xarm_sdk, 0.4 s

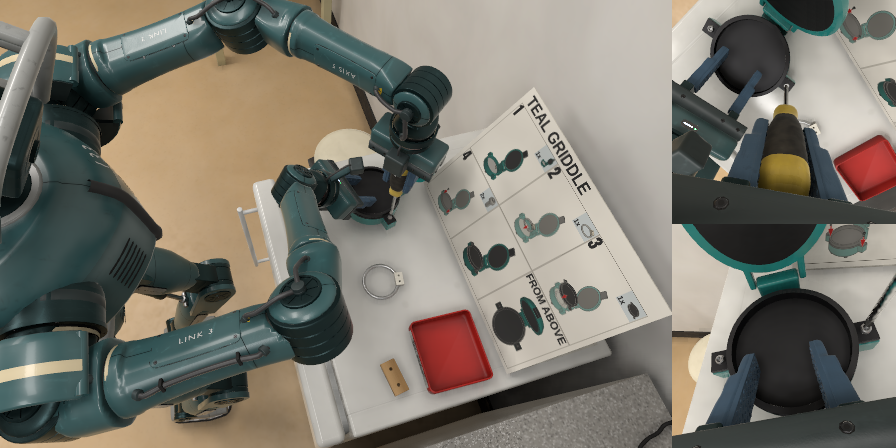R 524 91 909, 69 22 -69, 31 -95 0, 46. L 557 24 1051, 1 -1 -100, 67 -74 1, 29. Base. Camera 328 -354 1743, 14 41 -90, 97 -23 4
right.set_servo_cartesian([523.8, 91.2, 909.3, -180.0, -46.4, 17.9])
right.set_gripper_position(353)
left.set_servo_cartesian([557.2, 23.8, 1051.0, 179.4, 0.0, 41.9])
left.set_gripper_position(224)
base.move(0.0, 0.0, 0.0)

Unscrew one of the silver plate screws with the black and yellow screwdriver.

right.set_servo_cartesian([522.8, 90.2, 899.5, -179.9, -45.1, 17.8])
left.set_servo_cartesian([557.0, 31.0, 1048.7, 179.7, -0.2, -6.5])
left.set_gripper_position(3)
base.move(-0.1, -0.2, 0.0)
